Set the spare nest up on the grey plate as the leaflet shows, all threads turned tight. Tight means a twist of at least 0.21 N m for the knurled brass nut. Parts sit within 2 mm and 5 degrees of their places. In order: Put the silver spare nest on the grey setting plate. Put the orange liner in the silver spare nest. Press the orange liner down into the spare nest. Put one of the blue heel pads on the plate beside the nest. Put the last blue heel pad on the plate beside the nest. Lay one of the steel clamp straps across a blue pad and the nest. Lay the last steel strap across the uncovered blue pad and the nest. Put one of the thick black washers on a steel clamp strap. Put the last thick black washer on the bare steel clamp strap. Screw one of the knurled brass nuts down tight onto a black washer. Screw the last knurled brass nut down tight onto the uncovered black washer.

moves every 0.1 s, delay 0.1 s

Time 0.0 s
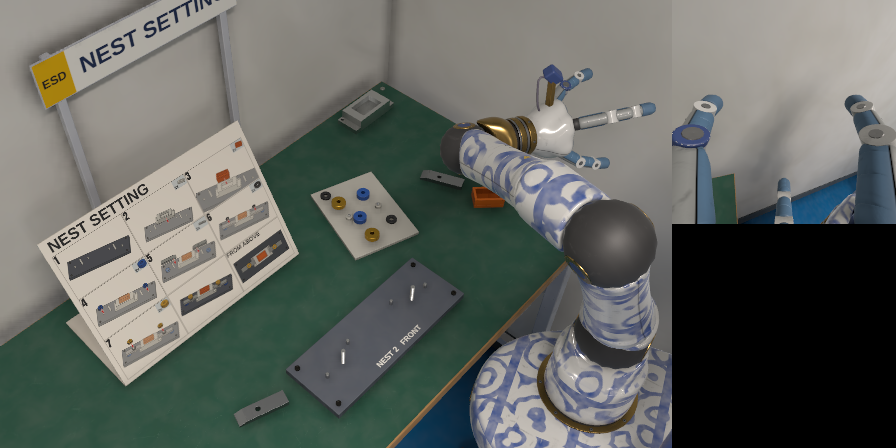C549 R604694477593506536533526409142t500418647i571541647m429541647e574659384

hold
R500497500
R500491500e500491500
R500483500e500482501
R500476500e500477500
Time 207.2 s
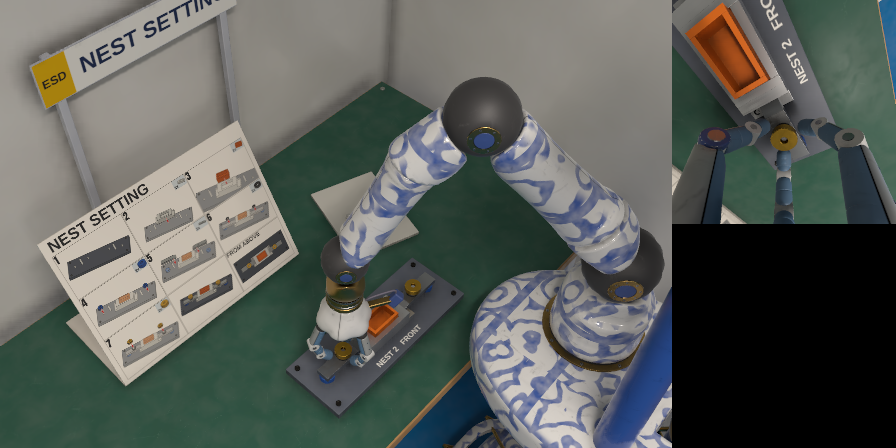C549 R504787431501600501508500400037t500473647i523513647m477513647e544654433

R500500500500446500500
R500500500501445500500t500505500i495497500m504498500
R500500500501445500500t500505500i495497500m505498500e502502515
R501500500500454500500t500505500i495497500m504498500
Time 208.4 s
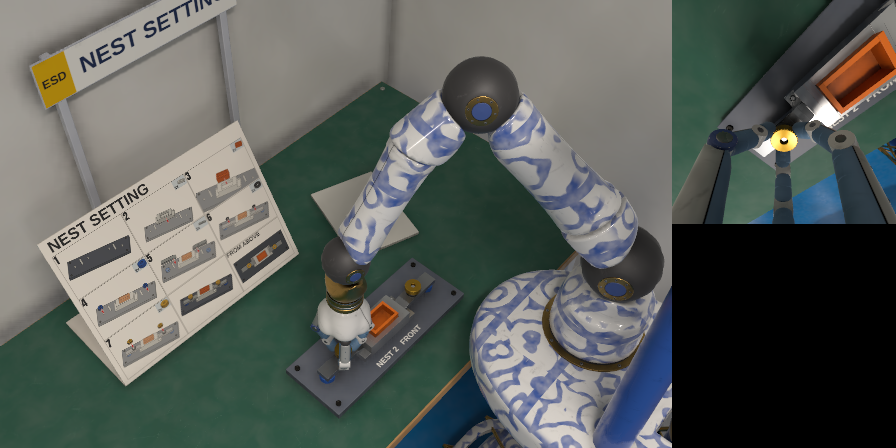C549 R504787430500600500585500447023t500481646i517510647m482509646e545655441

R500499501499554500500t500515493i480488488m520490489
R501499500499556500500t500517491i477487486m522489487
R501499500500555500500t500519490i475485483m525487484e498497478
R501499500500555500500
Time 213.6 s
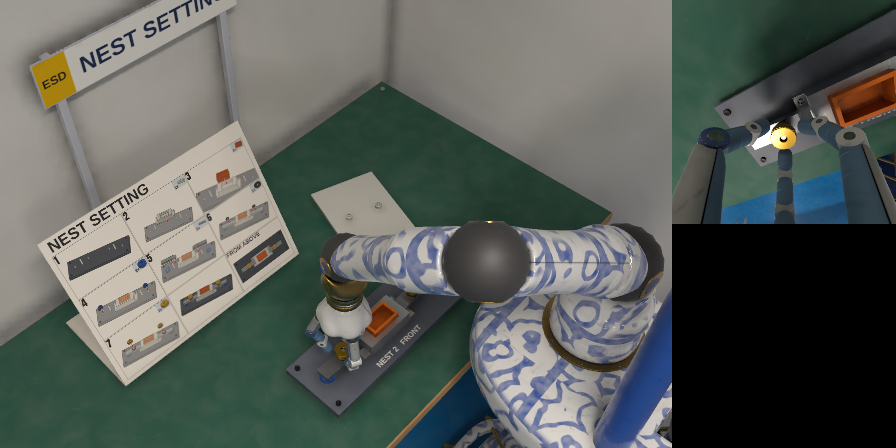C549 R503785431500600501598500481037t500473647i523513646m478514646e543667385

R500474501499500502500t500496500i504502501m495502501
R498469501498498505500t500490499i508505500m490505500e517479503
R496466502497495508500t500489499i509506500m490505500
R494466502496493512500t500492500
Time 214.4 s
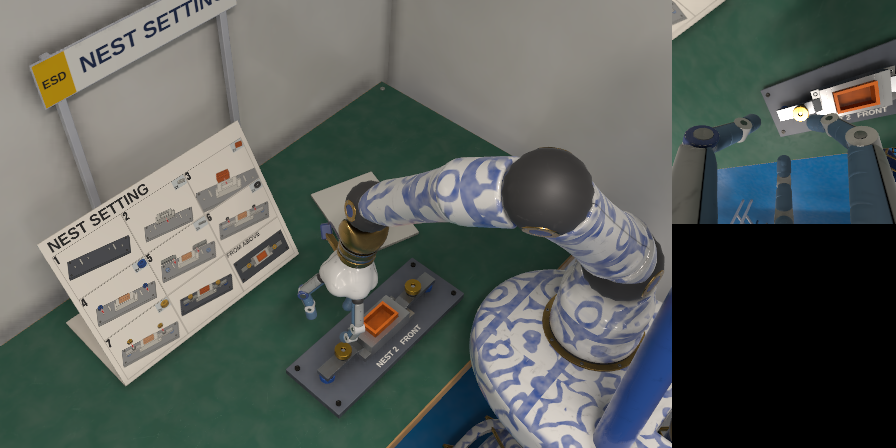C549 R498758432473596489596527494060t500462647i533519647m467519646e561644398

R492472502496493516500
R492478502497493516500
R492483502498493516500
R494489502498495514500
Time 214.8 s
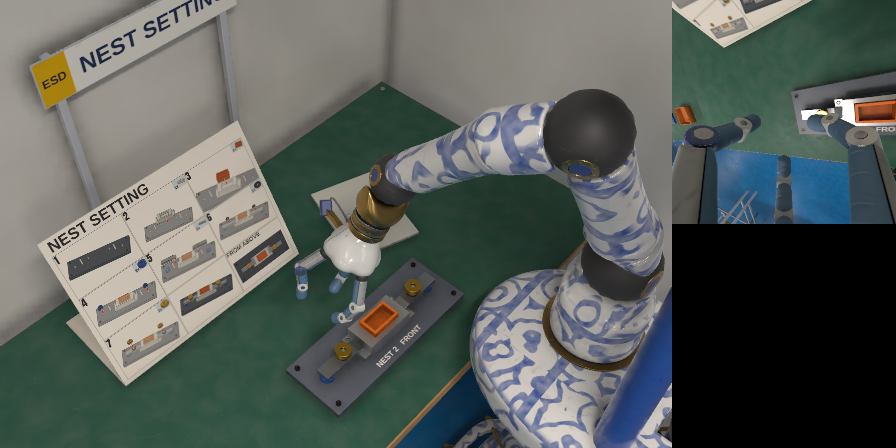C549 R495749432454586480588548502060t500462647i533519647m467519646e570637410

R496493502498497510500
R497497501499498505500
R499499500
hold
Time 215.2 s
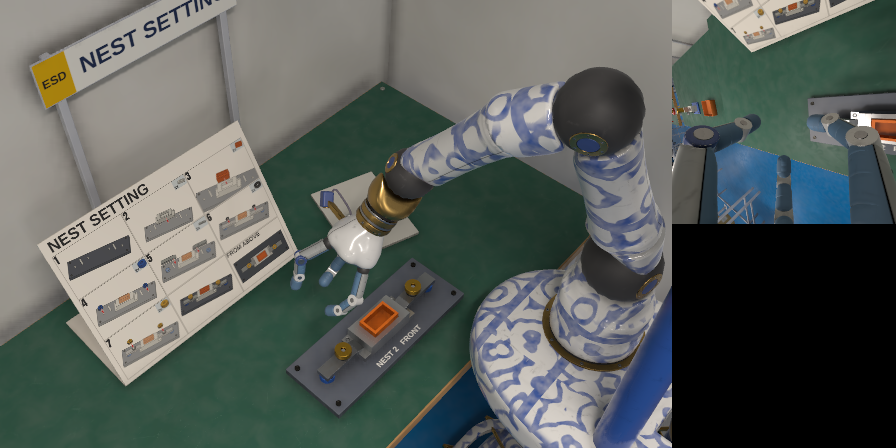C549 R493747433447581477583556504060t500462647i533519647m467519646e571637412

hold
hold
hold
hold
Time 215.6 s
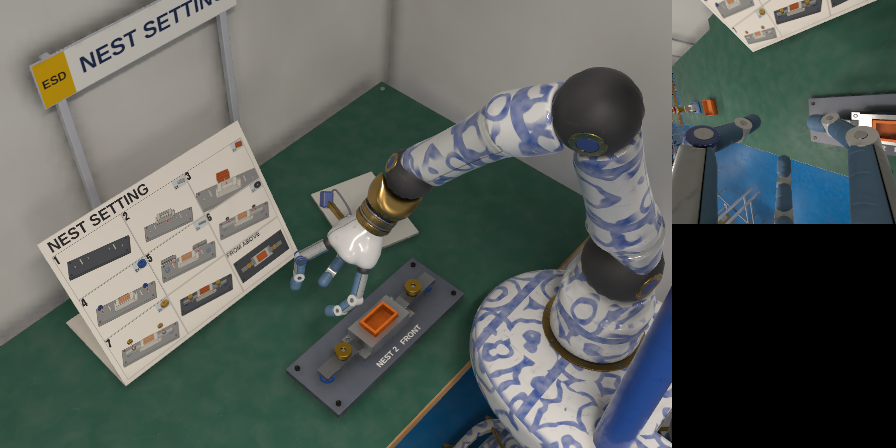C549 R493747433447581477583556504060t500462647i533519647m467519646e571637412

hold
hold
hold
hold
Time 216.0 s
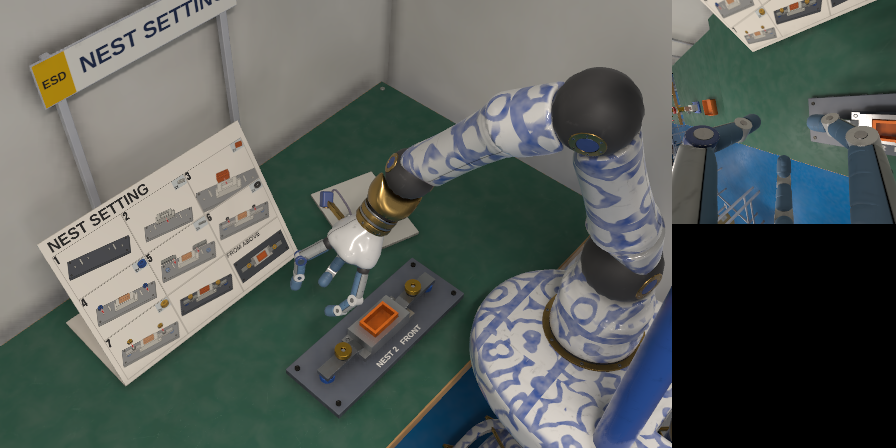C549 R493747433447581477583555504060t500462647i533519647m467519646e571637412

done
